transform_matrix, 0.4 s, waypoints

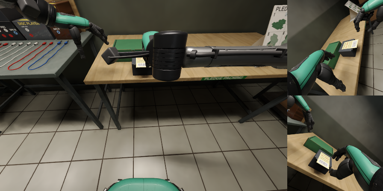R 581 -14 153, 56 4 -83, 83 4 56, 35, tips 15 22 124, 24 71 126, 6 72 125, -10 40 66, -21 39 59. L 645 204 160, 15 -18 -97, -68 70 -23, 96, tips 15 12 123, 21 -104 125, 4 -106 125, -13 -106 122, -28 -102 104. Base. Head 0 30. Camera 236 0 335, 65 0 -76, 0 -100 0
right matrix: -0.052 0.829 0.557 0.581 0.999 0.039 0.036 -0.014 0.008 0.558 -0.830 0.153; gripper: 0.035; thumb: 0.015 0.022 0.124; index: 0.024 0.071 0.126; middle: 0.006 0.072 0.125; ring: -0.010 0.040 0.066; little: -0.021 0.039 0.059
left matrix: -0.720 -0.679 0.147 0.645 -0.694 0.698 -0.176 0.204 0.017 -0.229 -0.973 0.160; gripper: 0.096; thumb: 0.015 0.012 0.123; index: 0.021 -0.104 0.125; middle: 0.004 -0.106 0.125; ring: -0.013 -0.106 0.122; little: -0.028 -0.102 0.104
base: 0.000 0.000 0.000
head: 0.001 0.518

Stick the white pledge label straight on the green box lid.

right matrix: -0.056 0.793 0.606 0.591 0.998 0.043 0.036 -0.004 0.002 0.608 -0.794 0.133; gripper: 0.019; thumb: 0.015 0.029 0.123; index: 0.023 0.066 0.125; middle: 0.006 0.067 0.124; ring: -0.010 0.040 0.065
left matrix: -0.725 -0.673 0.148 0.644 -0.689 0.704 -0.174 0.204 0.013 -0.229 -0.973 0.159; gripper: 0.095; thumb: 0.016 0.013 0.123; index: 0.021 -0.105 0.124; middle: 0.004 -0.106 0.126; ring: -0.013 -0.106 0.121; little: -0.028 -0.105 0.102
head: -0.005 0.512
